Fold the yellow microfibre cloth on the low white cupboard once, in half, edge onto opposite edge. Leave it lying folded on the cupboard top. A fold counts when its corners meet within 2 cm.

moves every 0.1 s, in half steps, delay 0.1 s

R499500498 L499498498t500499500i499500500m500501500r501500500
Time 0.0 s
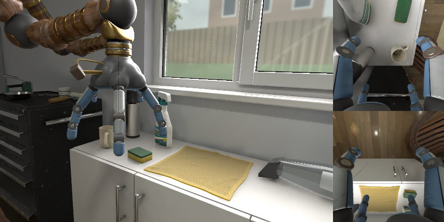C511 R476537372500600500479500598195t500390679i609500679m500609679r391500679e386471426 L447535496500600500520500402195t500610679i610500679m500390679r390500679e356469549

R508494500t500506500i494500500m500494500r506500500 L500492484500508500500t500494500i494500500m500506500r506500500
R522484503t500512500i489500500m500489500r511500500 L503484462500520500500t500488500i488500500m500512500r512500500
R533476506t500511500i489500500m500489500r511500500 L507478446500530500500t500489500i488500500m500512500r512500500
R541474508t500508500i489500500m500489500r511500500 L513476439500534500500t500492500i489500500m500511500r511500500e555482495
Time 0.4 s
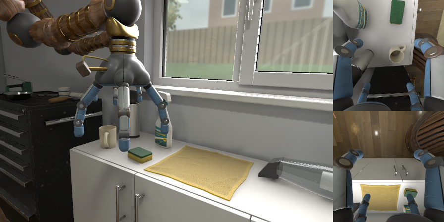C511 R480534373500600499479500598178t500401679i599500679m500599679r401500679e391470426 L448532490500600500507500400177t500599679i598500679m500402679r402500679e362468548

R547474512t500506500i489500500m500489500r511500500 L517476438500534500500t500495500i489500500m500511500r511500500e561480494
R547474512t500505500i489500500m500489500r511500500 L519476439500534500500t500495500i489500500m500511500r511500500e564480489
R549472512t500506500i489500500m500489500r511500500 L521474441500534500500t500494500i489500500m500511500r511500500e565478485
R550472512t500507500i489500500m500489500r511500500 L523474442500534500500t500493500i489500500m500511500r511500500e566476483
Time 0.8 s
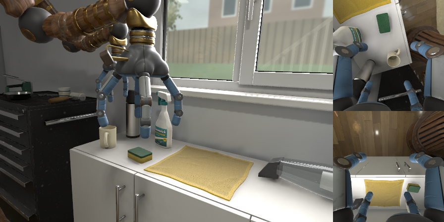C511 R491528376499600499479500598157t500409679i586500679m500586679r414500679e400465426 L453527476499600500480500402157t500591679i585500679m500415679r415500679e376463546

R554474513t500508500i489500500m500489500r511500500 L529476441500534498500t500492500i489500500m500511500r511500500e567476479
R554474513500502498500t500508500i489500500m500489500r511500500 L533476442498534500500t500491500i489500500m500511500r511500500e566474475
R558474514t500508500i489500500m500489500r511500500 L534476445498534500500t500491500i488500500m500512500r512500500e566470475
R559476512t500509500i489500500m500489500r511500500 L534476445498536500500t500491500i488500500m500512500r512500500
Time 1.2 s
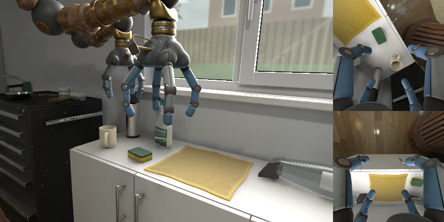C511 R504523380499600500480500598134t500419679i572500679m500572679r428500679e411458426 L460522464500600500454500411132t500580679i572500679m500428679r428500679e390457541

R559476512t500509500i488500500m500488500r512500500e555462493 L538478446500536500500t500491500i488500500m500512500r512500500
R560476515t500509500i488500500m500488500r512500500 L540478446500534498500t500491500i488500500m500512500r512500500
R562476517t500510500i488500500m500488500r512500500 L542478448499534498500t500489500i488500500m500512500r512500500
R560478515t500511500i487500500m500487500r513500500 L543480451498534500500t500488500i488500500m500512500r512500500
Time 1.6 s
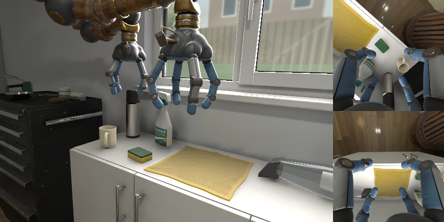C511 R519518383499600500480500598108t500431679i558500679m500558679r442500679e422450424 L470517452500600501431500427106t500568679i557500679m500443679r443500679e404450533

R562478515t500512500i487500500m500487500r513500500 L543482451498534500500t500488500i487500500m500513500r513500500e559462461
R562480515t500513500i487500500m500487500r513500500e555456477 L545482451500534498500t500487500i487500500m500513500r513500500e558458459
R560482517t500513500i487500500m500487500r513500500e556454475 L546482454500534498500t500487500i487500500m500513500r513500500e550464455
R562482517t500513499i487500499m500487499r513500499 L546484454498534500500t500487500i487500500m500513500r513500500e547468452
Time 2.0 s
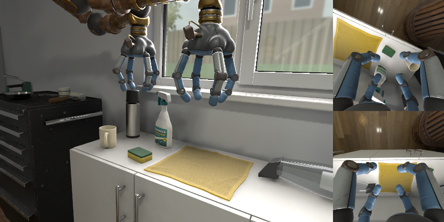C511 R533514387499600500480500598076t500447679i543500679m500543679r457500679e433441420 L480513442500600501414500448074t500552679i542500679m500458679r458500679e417442524

R560484515t500513499i487500499m500487499r513500499 L546486456498534500500t500487500i488500500m500512500r512500500e545466451
R560484517t500513500i494500500m500494500r506500500 L545488458499536498500t500487499i494500499m500506499r506500499
R554488515t500512500i495500500m500495500r505500500 L543490461499532498500t500487499i495500499m500505499r505500499
R546492513502502499500t500508500i499500500m500499500r501500500 L537490466500528498500t500496498i493500497m500507497r507500497
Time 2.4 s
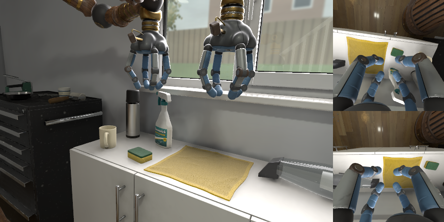C511 R547511391499600499480501598049t500463679i532500679m500532679r468500679e444433411 L491511432499600500404500473047t500535679i531500679m500469679r469500679e426435514

R529492509t500506497i486500495m500486495r514500495 L522492477500520498500t500490495i480500491m500520491r520500491
R510494502t500502500i499500500m500499500r501500500 L506496491t500497501i500500501m500500501r500500501
Rt500504499i495500498m500495498r505500498 Lt500494498i494500497m500506497r506500497
Rt500512495i486500492m500486492r514500492 Lt500486493i483500490m500517490r517500490
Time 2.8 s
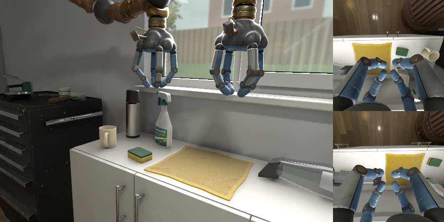C511 R552511392499600500481499598038t500469678i526500677m500526677r474500677e448430408 L495510429500600501402500481032t500529677i523500676m500477676r477500676e428433510

Rt500501501i503500501m500503501r497500501 Lt500503501i505500502m500495502r495500502
Rt500502499i496500498m500496498r504500498 Lt500506504i513500506m500487506r487500506
Rt500494504i511500506m500511506r489500506 Lt500509506
R494498499t500497502r493500503 L496500501t500502502
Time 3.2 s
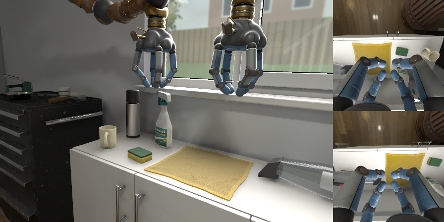C511 R552511392500600500481500598030t500473677i522500676m500522676r478500676e448430408 L494510429500600500402500481037t500530678i527500678m500473678r473500678e428433510

Ri507500503m500507503 L496498501
Rr497500501
hold
R496498501
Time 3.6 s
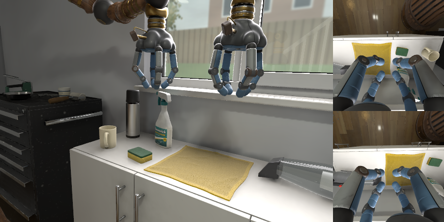C511 R551510392500600501481499598039t500470679i529500679m500529679r471500679e447430408 L494510429500600500402500481040t500530679i530500678m500470678r470500678e428433510

hold
R496504499 L498504500
R496512499e511504488 L498512500e503510495
R496520499e511516490 L496522499e503522495
R496526501e509526488 L498528501e503530495
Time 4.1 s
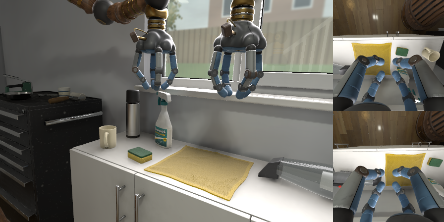C511 R551513392500600501481499598039t500470679i529500679m500529679r471500679e448433408 L494513429500600500402500481040t500530679i530500678m500470678r470500678e428436510

R496534501e510532486 L498534501e501536494
R496544501e510538484 L498544501e501542494
R496550499e511542482 L496550499e500548492
R496548499e511540482 L498550500e500548492
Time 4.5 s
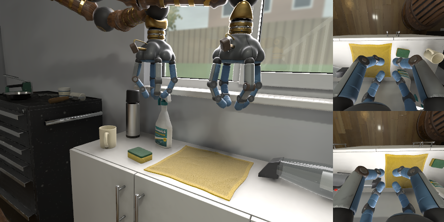C511 R551522392500600500481500598039t500470679i529500679m500529679r471500679e448442408 L494522430500600500402500481040t500530679i530500678m500470678r470500678e428445510

R496542499e510538486 L498542500e501542494
R496540499e510538486 L496540501e501542494
R496540501e510538486 L496540501e501542494
R496540501e510536486 L498540500e501542494
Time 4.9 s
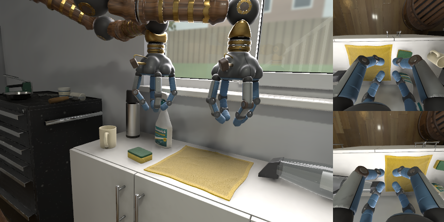C511 R551533392500600500481499598039t500470679i529500679m500529679r471500679e448452408 L494533429500600500402500481040t500530679i530500678m500470678r470500678e427455510

R496536501e509536488 L498536500e503540495
R496536499e510536486 L498538500e503540495
R498540500e510536486 L498542501e501542494
R496542499e510538486 L498542501e501544494
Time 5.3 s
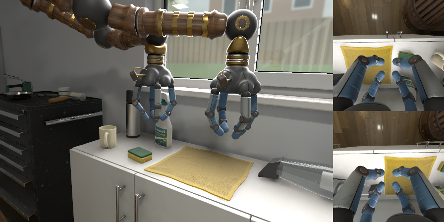C511 R551542392500600500481500598039t500470679i529500679m500529679r471500679e448461408 L494542429500600500402500481040t500530679i530500678m500470678r470500678e428464510

R496540499e508540485 L498542501e501544494
R496538501e510538486 L498538500e501540494
R496538501e510534486 L496538499e501540494
R496536499e509534488 L496536499e501538494
